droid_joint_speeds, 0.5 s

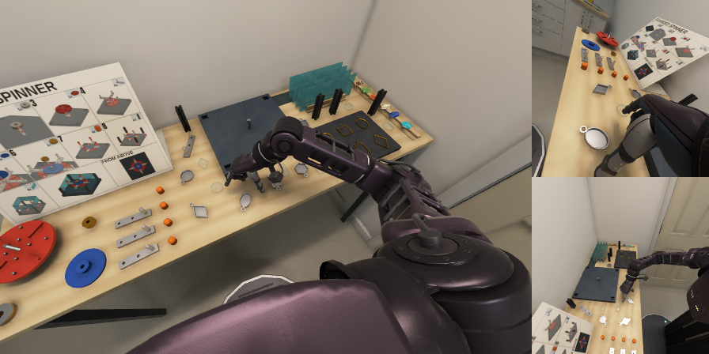R joints 34 43 -44 120 67 -72 0, 397 -59 901, -15 9 -99, 51 86 0, 60, tips 13 -11 103, 13 89 104, 5 36 63, -8 34 56, -18 32 50. Torso joints 684. Base. Camera 116 -25 1391, 50 -17 -85, -33 -95 0

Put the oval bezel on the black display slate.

[0.00, 0.05, -0.19, -0.09, -0.05, 0.22, -0.05, 0.50, 0.000, 0.030, -0.015, -0.002, -0.035, -0.020, 0.000, 0.000, 0.000, 0.000, 0.000, 0.000, 0.000, 0.000, 0.000, 0.002, 0.000, 0.000, 0.000]
